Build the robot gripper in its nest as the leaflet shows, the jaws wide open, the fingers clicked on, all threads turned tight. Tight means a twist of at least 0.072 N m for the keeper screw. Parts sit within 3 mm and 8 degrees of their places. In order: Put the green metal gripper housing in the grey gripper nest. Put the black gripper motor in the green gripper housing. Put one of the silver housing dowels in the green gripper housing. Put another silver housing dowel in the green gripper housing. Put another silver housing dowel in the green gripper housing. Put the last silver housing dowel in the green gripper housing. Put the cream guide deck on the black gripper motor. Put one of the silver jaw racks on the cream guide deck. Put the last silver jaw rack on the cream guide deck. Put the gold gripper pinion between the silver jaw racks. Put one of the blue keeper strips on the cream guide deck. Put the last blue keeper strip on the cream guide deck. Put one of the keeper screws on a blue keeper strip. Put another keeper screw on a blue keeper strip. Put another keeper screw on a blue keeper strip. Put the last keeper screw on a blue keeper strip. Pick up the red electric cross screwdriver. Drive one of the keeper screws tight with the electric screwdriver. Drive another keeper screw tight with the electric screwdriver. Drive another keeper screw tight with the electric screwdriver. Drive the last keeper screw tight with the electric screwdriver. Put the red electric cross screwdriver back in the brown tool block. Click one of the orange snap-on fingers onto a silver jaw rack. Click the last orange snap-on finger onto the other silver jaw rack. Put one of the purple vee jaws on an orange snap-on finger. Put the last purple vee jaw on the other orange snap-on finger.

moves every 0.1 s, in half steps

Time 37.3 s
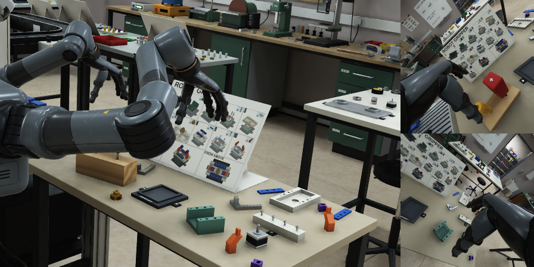C517 R506603625499600500575500566096t517487622i529606624m506607625r482607621e482581521 L437619716499600500425499434096t517513622i529394623m506393625r482393621e341618708

hold
R500494500 L500494500
R500482500e500482500 L500482500e500482500
R500464500e500464500 L500464500e500464500
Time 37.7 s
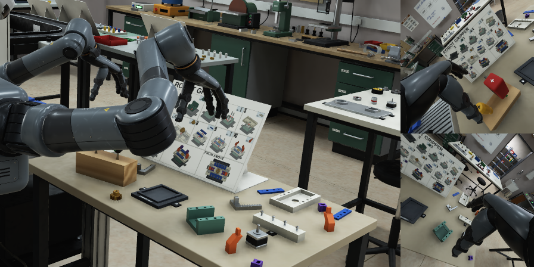C517 R506601625499600500575501566096t517487622i529606624m506607625r482607621e482580521 L437616716499600500425499434096t517513622i529394623m506393625r482393621e342616708

R498450498e500454500 L500450500e502454500
R498446498e500454502 L498446498e504452501
R500454500e500458502 L500452498e500456502
R500462502e500464500 L500462500e500462500
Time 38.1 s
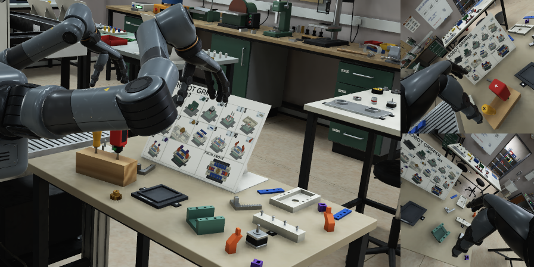C517 R506591625499600500575500566096t517487622i529606624m506607625r482607621e482570521 L437606716499600500425499434096t517513622i529394623m506393625r482393621e342606708

R500466500e500464500 L500468502e498466498
R500476500e499464496 L500476500e493468497
R500490500
hold
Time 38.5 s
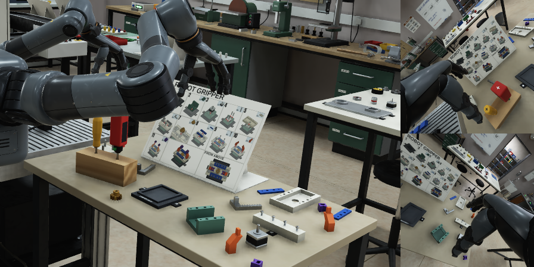C517 R506586625499600500575500566096t517487622i529606623m506607625r482607621e482564521 L437601716499600500425499434096t517513622i529394623m506393625r482393621e341600708

hold
hold
hold
B500500497
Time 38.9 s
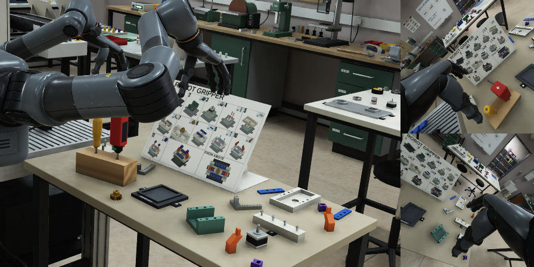C517 R506586625499600500575501566096t517487622i529606623m506607625r482607621e482564521 L437601716499600500425499434096t517513622i529394623m506393625r482393621e341600708

B500500484
B500500466
R501500496 L504500497 B500500450
B500500446
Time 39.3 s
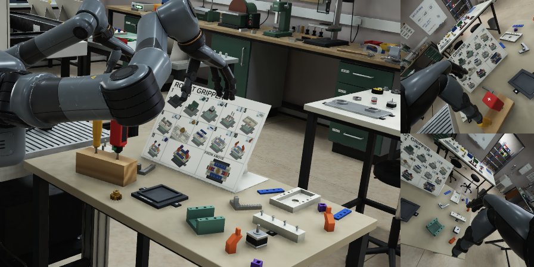C517 R509586610499600500582501558096t517487622i529606623m506607625r482607621e476564511 L451602708499600500418499442096t517513622i529394623m506393625r482393621e352600709

R503500493 B500500455
B500500473
R497498505 B502500492
R496498509 L494500509 B509500502
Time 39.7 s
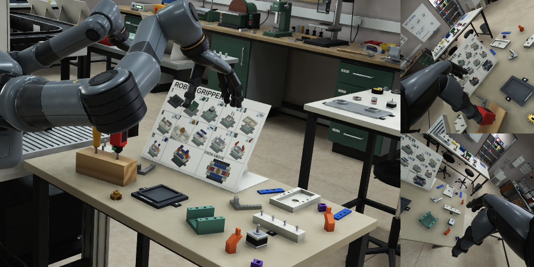C517 R512586599499600500586500552096t517487622i529606623m506607625r482607621e469564501 L460601701499600500414499448096t517513622i529394623m506393625r482393621e365600710

B520500504
B531500502
B541500500
B550500500
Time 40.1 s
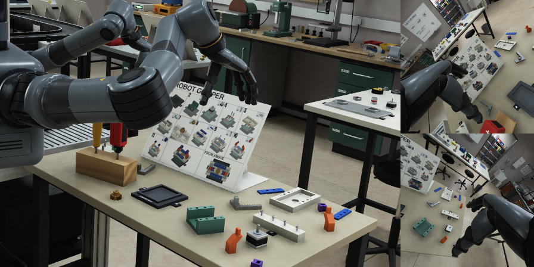C517 R524586608500600500585500552096t517487622i529606623m506607625r482607621e480564508 L472601710499600500415500448096t517513622i529394623m506393625r482393621e374600717

B556500500
B561500500
B564500500
B565500500
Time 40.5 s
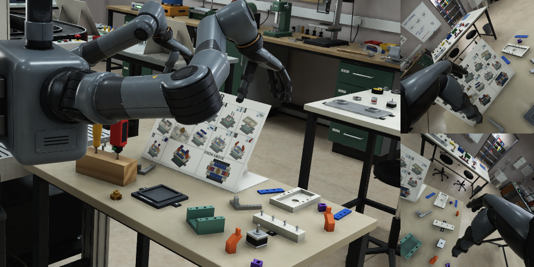C517 R547586622499600500585500552096t517487622i529606623m506607625r482607621e502564522 L494601724499600500415499448096t517513622i529394623m506393625r482393621e396600730

B564500500
R500500500 B561500501
B555500501
B548500501
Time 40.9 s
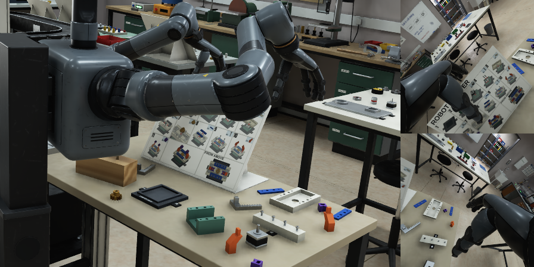C517 R569586636499600500585501552096t517487622i529606623m506607625r482607621e525564536 L517602738499600500415499448096t517513622i529394623m506393625r482393621e418600744

B539500500
B529500500
B519500500
B508500501
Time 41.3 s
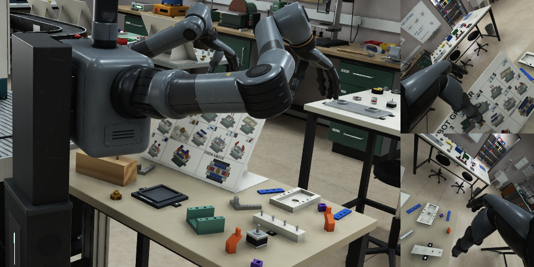C517 R578586642499600500585501552096t517487622i529606623m506607625r482607621e537564543 L526602743499600500415499448096t517513622i529394623m506393625r482393621e430600751

B501500510
B499500527
L494498499 B500500547
R499500508 L497502507 B500500559
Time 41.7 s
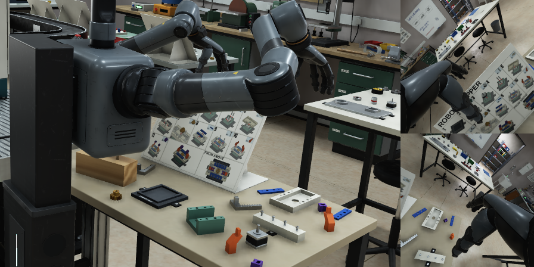C517 R576586651499600501581500558096t517487622i529606623m506607625r482607621e542564550 L517601748499600500419499442096t517513622i529394623m506393625r482393621e421600750

B500500563
L499502504 B500500558
B500500546
B500500528
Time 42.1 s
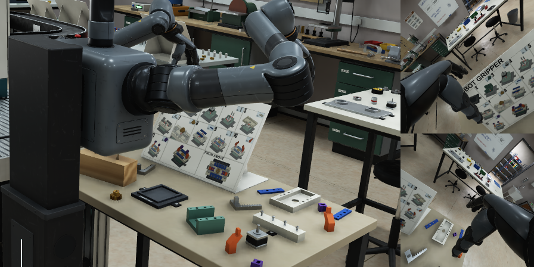C517 R568586678499600500569501572096t517487622i529606623m506607625r482607621e553564570 L492601763499600500431499428096t517513622i529394623m506393625r482393621e399600746

R503500493 L503498493
R505502495 L508500497
hold
hold
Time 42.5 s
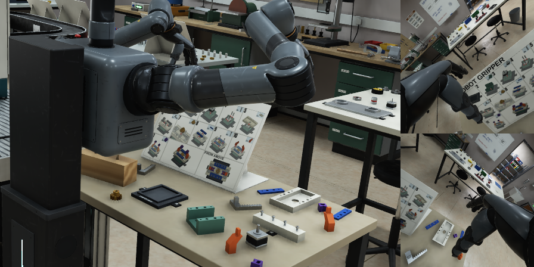C517 R569586678499600500569501572096t517487622i529606623m506607625r482607621e554564572 L492601762499600500431499428096t517513622i529394623m506393625r482393621e397600746

hold
hold
hold
hold
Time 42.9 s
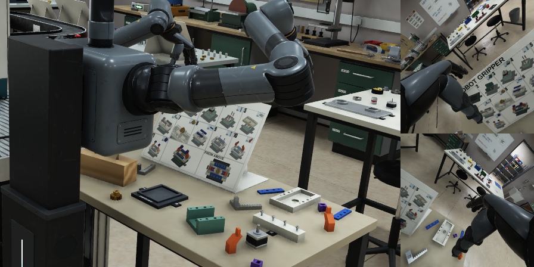C517 R568586678499600500569501572096t517487622i529606623m506607625r482607621e554564572 L492601763499600500431499428096t517513622i529394623m506393625r482393621e397600746

hold
hold
Lr501513502
Lr504545493
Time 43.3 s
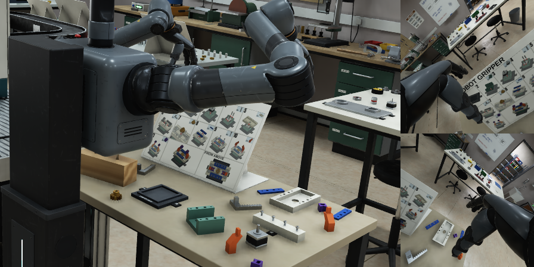C517 R568586678499600500569501572096t517487622i529606623m506607625r482607621e554564572 L492601763499600500431499428096t517513622i529394623m506393625r482395622e397600746

Lr505561469
Lr503550451
Lr501524454
hold
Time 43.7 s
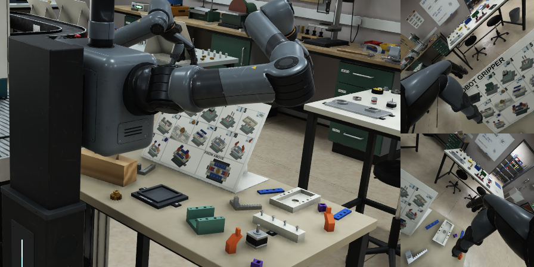C517 R568586678499600500569501572096t517487622i529606623m506607625r482607621e554564572 L492601763499600500431499428096t517513622i529394623m506393625r487459573e397600746

hold
Lr500500496
L505500495500502500500r500500498
L523504480500512498500
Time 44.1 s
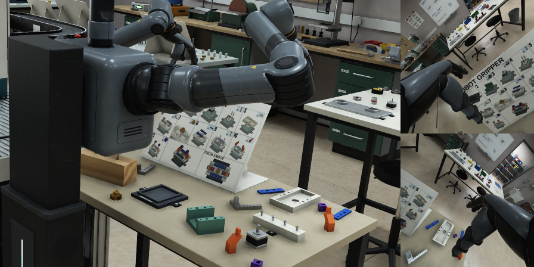C517 R568586678499600500569501572096t517487622i529606623m506607625r482607621e554564572 L493602762499600500430499429096t517513622i529394623m506393625r487460567e398600746

L552508452498528498500e529498505
L581512420497544496500e544496506
R502500498 L605514383497560494500e564492507
L618516344497574494500e582492503
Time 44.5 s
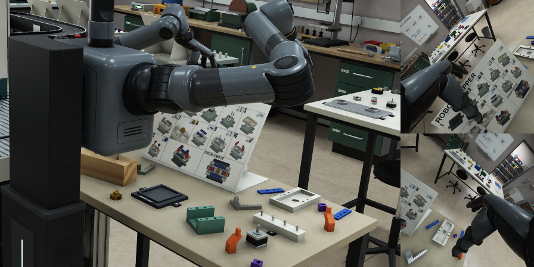C517 R568586678499600500569501572096t517487622i529606623m506607625r482607621e554564572 L508604746501600498412500453096t517513622i529394623m506393625r487460567e407599747

L617518306499586492500e597484499
L603522276500594490500e601474494
R500500500 L579530256501598492500e603464487
L547540247501596494500e607458476
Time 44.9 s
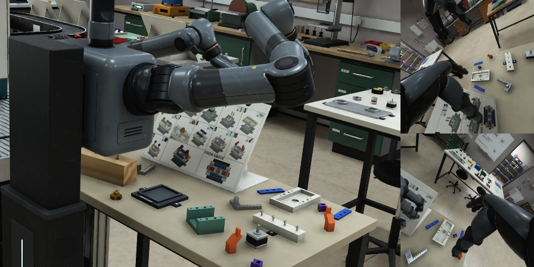C517 R569586678499600500569501572096t517487622i529606623m506607625r482607621e554564572 L531610694503600496404504527096t517513622i529394623m506393625r487460567e430593745

L516550253501592494500e606448467
L487564275503586495500e596444460
L465574307504578499500e582446459
L449578345504566501500e571452456
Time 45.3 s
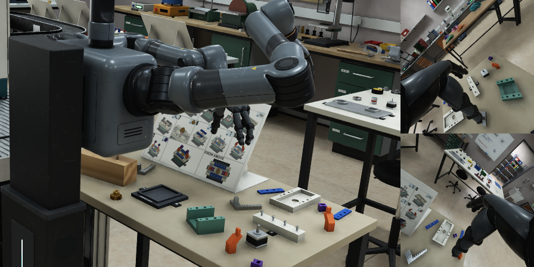C517 R569586677499600500569501572096t517487622i529606623m506607625r482607621e554565572 L528624649502600498436503577096t517513622i529394623m506393625r487460567e451581737

L446574384504554501500e557454457
Re500496498 L450566418502542502500e544460462
L460554446502530502500e531476470
L474536470502518502500e519486480
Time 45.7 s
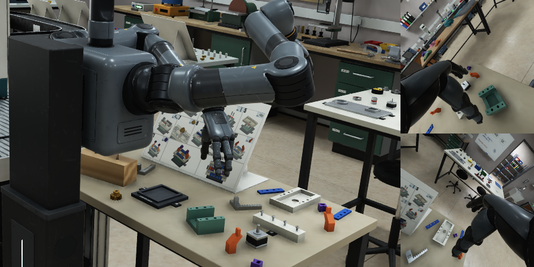C517 R568586678499600500569501572096t517487622i529606623m506607625r482607621e554564572 L518637633500600501460499592096t517513622i529394623m506393625r487460567e461573729

L490514488500508502500e508488490
L495506497
hold
hold
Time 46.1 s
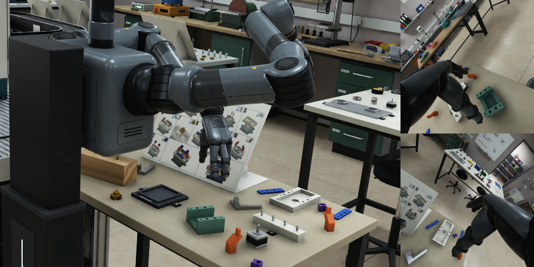C517 R568586678499600500569501572096t517487622i529606623m506607625r482607621e554564572 L518638632500600501462499593096t517513622i529394623m506393625r487460567e462572727

L500504500
L500528500
L500552500
L500566502
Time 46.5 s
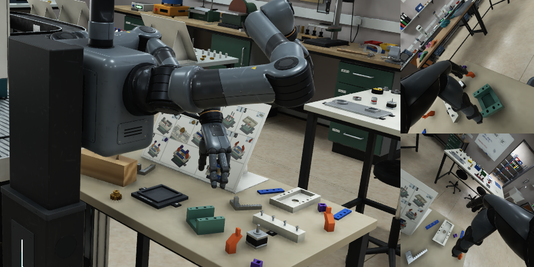C517 R568586678499600500569501572096t517487622i529606623m506607625r482607621e554564572 L518646632499600501462499593096t517513622i529394623m506393625r487460567e463575727

L500568500500502498500
L498568500
L498564500
L500548500
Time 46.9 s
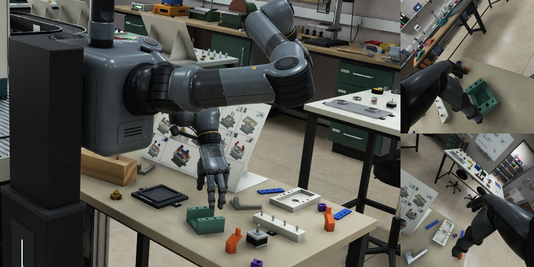C517 R568586678499600500569501572096t517487622i529606623m506607625r482607621e554564572 L517660632500600500463500593096t517513622i529394623m506393625r487460567e464584726

L500532500
L500516500
hold
hold
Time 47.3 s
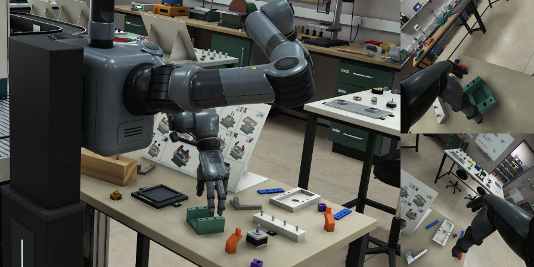C517 R568586678499600500569501572096t517487622i529606623m506607625r482607621e554564572 L518663632500600500463500593096t517513622i529394623m506393625r487460567e464586725

L496508503498500500500
L494520503
L496530503e501514496
L498536500e503516493
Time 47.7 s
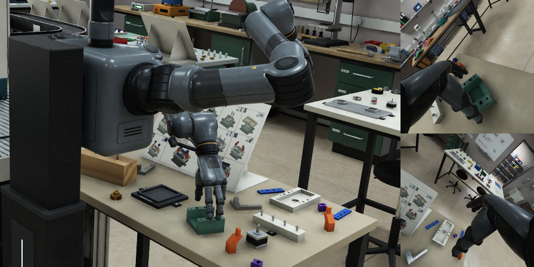C517 R568586678499600500569501572096t517487622i529606623m506607625r482607621e554564572 L517668632500600499463500593096t517513622i529394623m506393625r487460567e464588725

L500530500500498500500
L500518498
L500508498
L500506500
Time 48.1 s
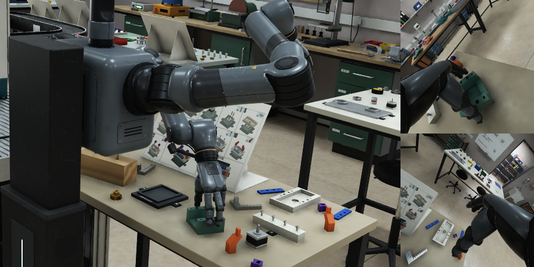C517 R568586678499600500569501572096t517487622i529606623m506607625r482607621e554564572 L517671632500600499462500593096t517513622i529394623m506393625r487460567e464591724

hold
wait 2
Lt500495501i500504501m500505500
hold
Lt500494502i500504501m500505500
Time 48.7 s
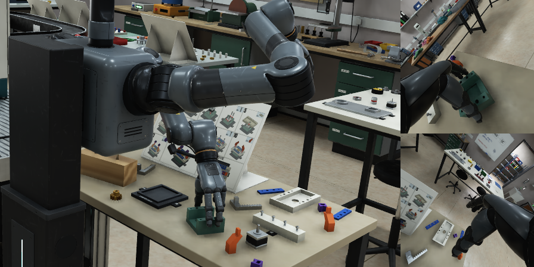C517 R568586678499600500569501572096t517487622i529606623m506607625r482607621e554564572 L517672632500600499462500593096t517510622i529397624m506397625r487460567e464591724

Lt500494501i499506500m500505500
Lm500505500
Li500505500m500505500
Lt500503499i500499500m500505500
